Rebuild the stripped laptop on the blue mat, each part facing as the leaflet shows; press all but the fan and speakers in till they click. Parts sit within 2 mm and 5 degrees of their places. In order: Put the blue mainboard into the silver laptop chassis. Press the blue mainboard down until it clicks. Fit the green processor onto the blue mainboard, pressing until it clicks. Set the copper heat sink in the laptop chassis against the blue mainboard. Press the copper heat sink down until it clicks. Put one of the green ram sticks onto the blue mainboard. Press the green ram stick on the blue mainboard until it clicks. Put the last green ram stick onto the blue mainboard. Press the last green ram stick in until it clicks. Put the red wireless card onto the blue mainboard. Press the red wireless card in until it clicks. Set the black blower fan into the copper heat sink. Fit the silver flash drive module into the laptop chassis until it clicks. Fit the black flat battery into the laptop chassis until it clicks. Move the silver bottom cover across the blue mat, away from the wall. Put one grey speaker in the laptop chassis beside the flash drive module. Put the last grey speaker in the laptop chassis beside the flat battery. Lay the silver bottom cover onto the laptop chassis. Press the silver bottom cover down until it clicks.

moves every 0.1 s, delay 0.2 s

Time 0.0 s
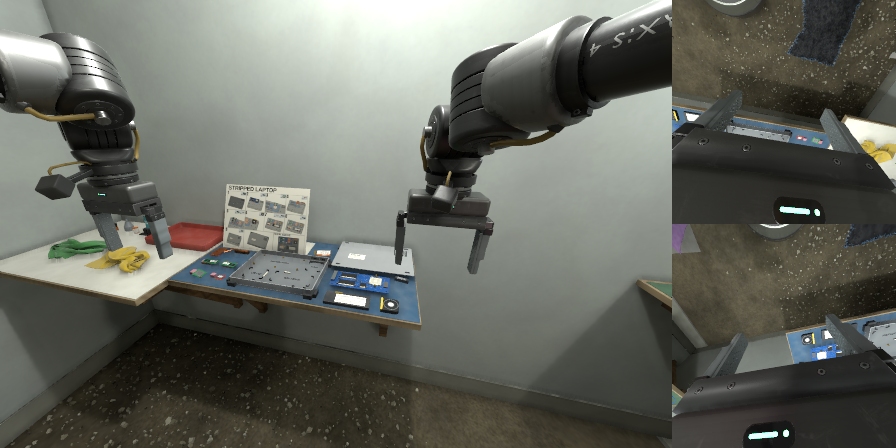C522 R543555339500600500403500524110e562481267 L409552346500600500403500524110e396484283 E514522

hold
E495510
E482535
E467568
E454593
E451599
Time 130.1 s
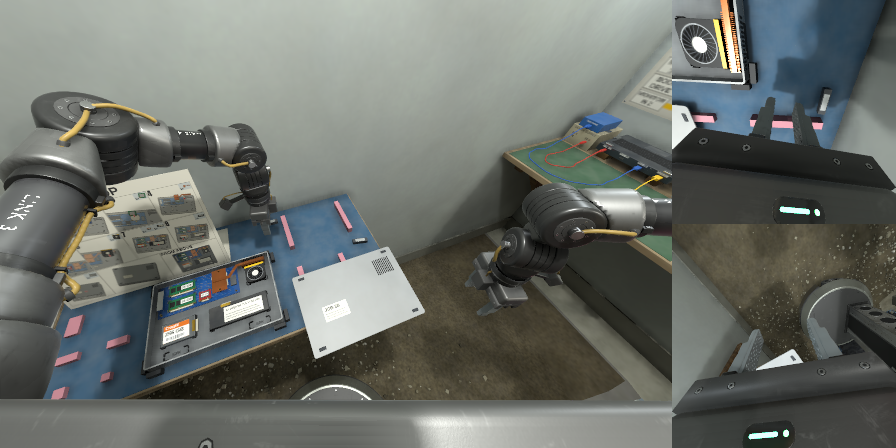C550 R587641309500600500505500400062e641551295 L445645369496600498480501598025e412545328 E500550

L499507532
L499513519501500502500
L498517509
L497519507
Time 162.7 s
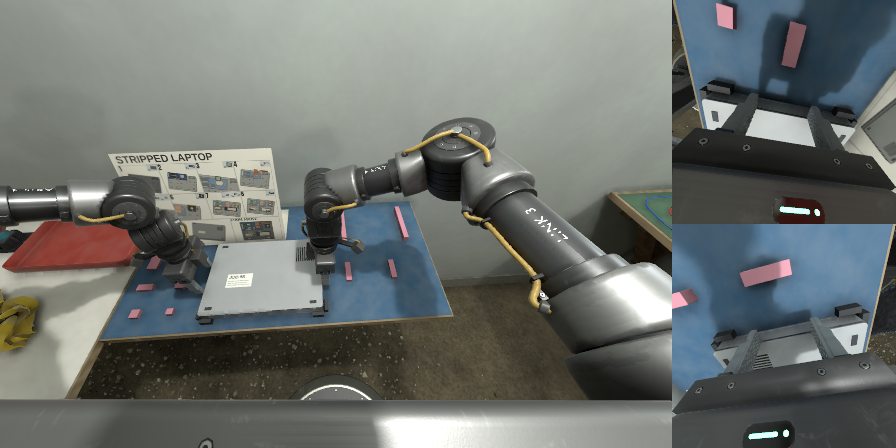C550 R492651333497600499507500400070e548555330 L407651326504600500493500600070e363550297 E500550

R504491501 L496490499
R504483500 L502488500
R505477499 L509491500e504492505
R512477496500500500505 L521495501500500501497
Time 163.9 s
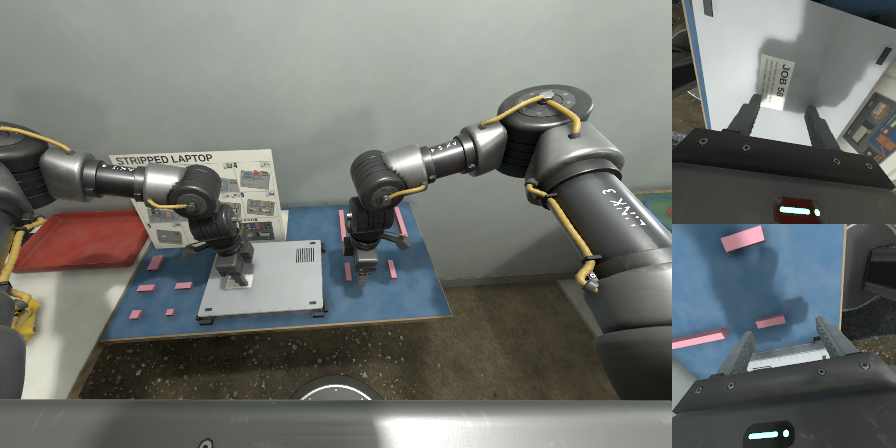C550 R517637327497600501507501400090e572544331 L440648330501600500492500600062e385548316 E500550

R546489488 L513507501
R544489488500500498504 L503510500
R540490489 L499510500
R532492491e529489488 L500508500
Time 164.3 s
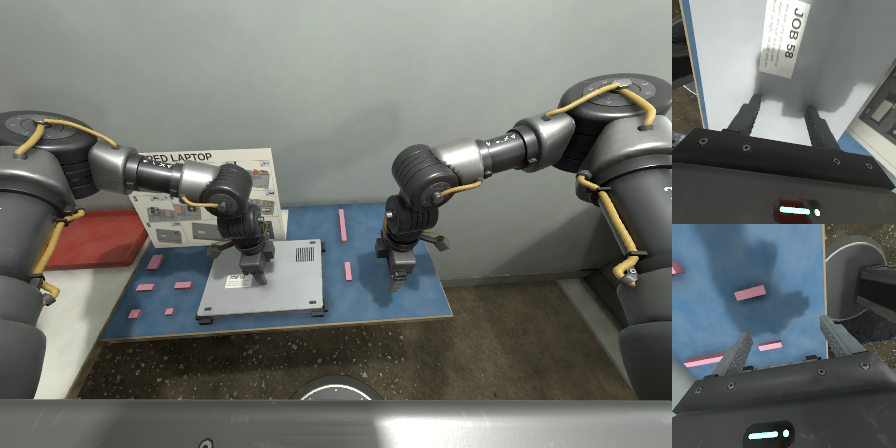C550 R535632322498600500507500400099e589539328 L450649331500600500492500600062e397549323 E500550

R523495494e520492491 L500509500
R513497497 L500511500
L500513500
hold
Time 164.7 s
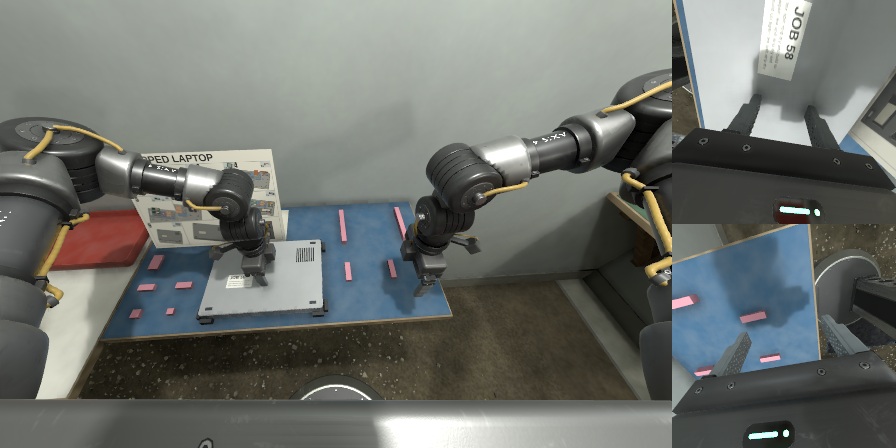C550 R547630320499600500507500400099e602537324 L450652331500600500492500600061e398552324 E500550

hold
hold
hold
R500500503
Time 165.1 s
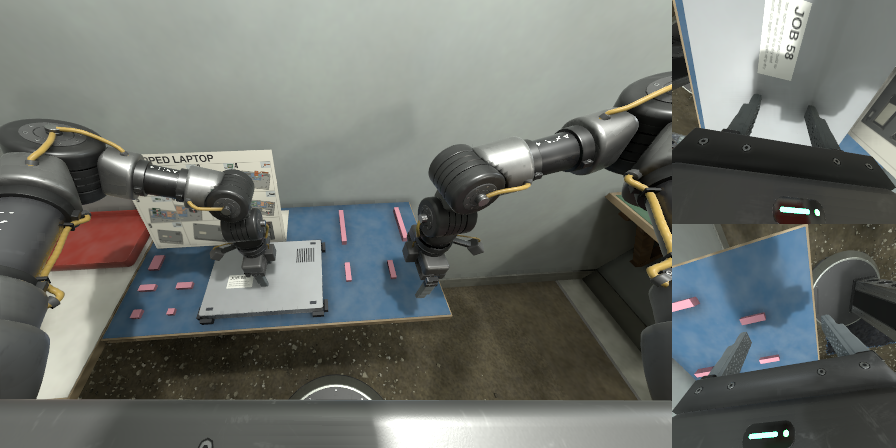C550 R548630319500600500507500400099e603537324 L450652332500600500492500600061e398552324 E500550

R499500505
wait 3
L500507500
L500501500
L500494500
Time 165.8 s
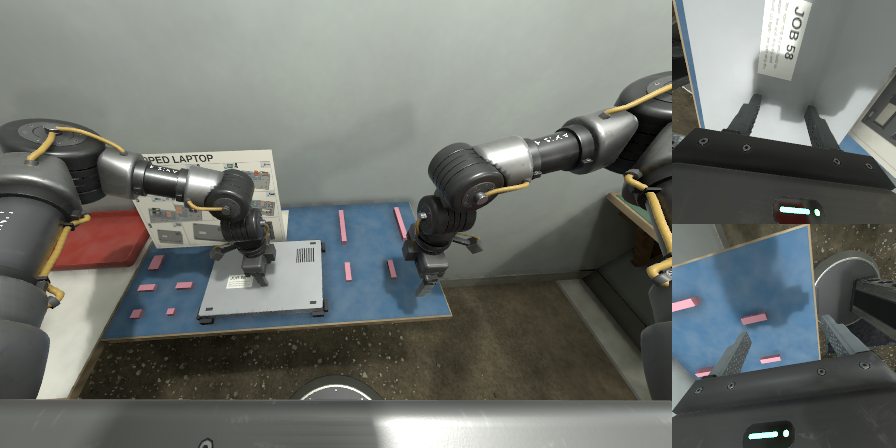C550 R548630320500600500507500400099e603537324 L450652332500600500492500600061e398552324 E500550

L500486500500500500503
L500475497
L500468493500501500516
L500469487
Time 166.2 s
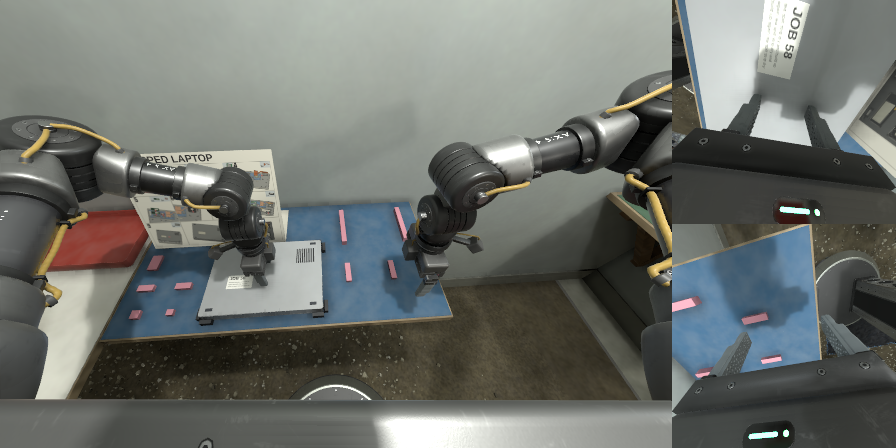C550 R548630320500600500507500400099e603536323 L450649331500600500492500600062e398550323 E500550

L499474482500500500517
L499477477
L500477476500500500508e499480497
L500482481e498483497
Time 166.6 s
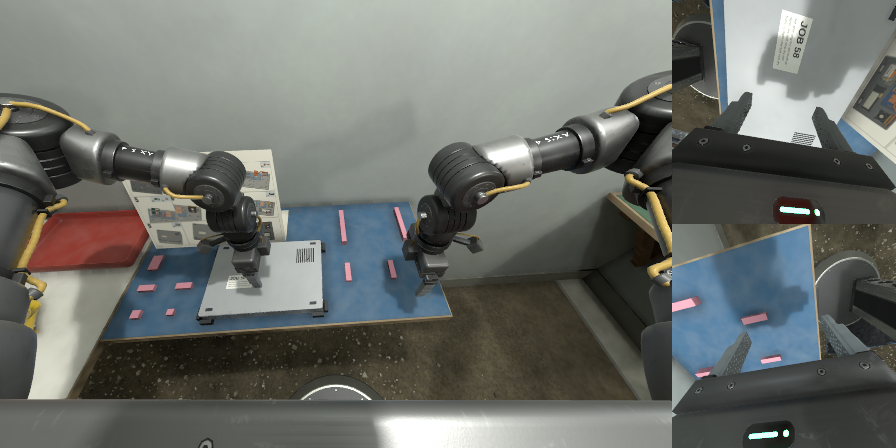C550 R548630320500600500507500400099e603536323 L450638326500600500493500600092e395542322 E500550

L500489488e500489498
L500495494
hold
hold
